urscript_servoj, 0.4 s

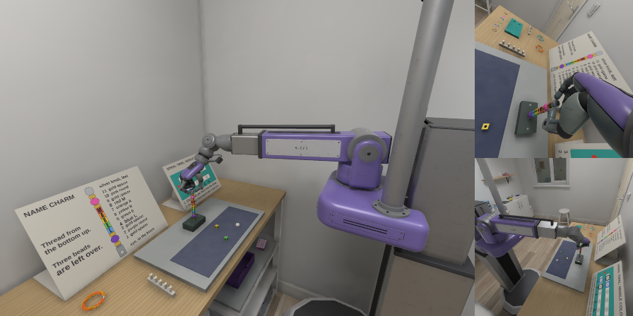R joints -13 87 92 31 -67 -61, 639 233 971, 0 -2 -100, 40 92 -1, 8, tips 18 29 104, 18 67 105, 7 36 86, -8 31 78, -18 32 70. Torso joints 701. Camera 37 866 1398, 49 -82 -30, -86 -51 0
servoj([-0.2240, 1.5235, 0.092, 0.5388, -1.1643, -1.0653])
rq_move(234)
set_thumb([0.018, 0.029, 0.104])
set_index([0.018, 0.067, 0.105])
set_middle([0.007, 0.036, 0.086])
set_ring([-0.008, 0.031, 0.078])
set_little([-0.018, 0.032, 0.070])
set_torso([0.701])

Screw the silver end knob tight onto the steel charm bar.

servoj([-0.2161, 1.5293, 0.191, 0.6234, -1.7073, -1.8279])
set_index([0.017, 0.067, 0.105])
set_middle([0.007, 0.036, 0.087])
set_ring([-0.008, 0.031, 0.077])
set_little([-0.018, 0.033, 0.070])
